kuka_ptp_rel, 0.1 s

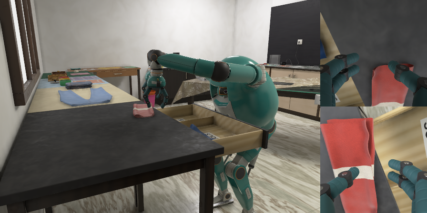R joints 128 54 -78 88 101 -94 -98, 561 -100 915, 5 -3 -100, -95 32 -5, 48, tips 0 -33 145, 12 33 147, -12 32 147. L joints 121 49 -66 68 -89 100 29, 635 129 913, 4 -2 -100, 95 -31 5, 49, tips 0 34 145, 12 -32 147, -12 -32 147. Torso joints 336. Base. Camera 1080 1212 1188, -39 -89 -24, -92 40 -2

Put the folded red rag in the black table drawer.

R: PTP_REL {A1 0.05, A2 -0.13, A3 -0.02, A4 -0.08, A5 -0.01, A6 -0.04, A7 0.05}
L: PTP_REL {A1 -0.06, A2 0.11, A3 0.03, A4 0.07, A5 0.02, A6 -0.03, A7 -0.05}
L: GRIP(48.6)
SET_base({forward 0.0, left -9.7, turn_left -0.04})
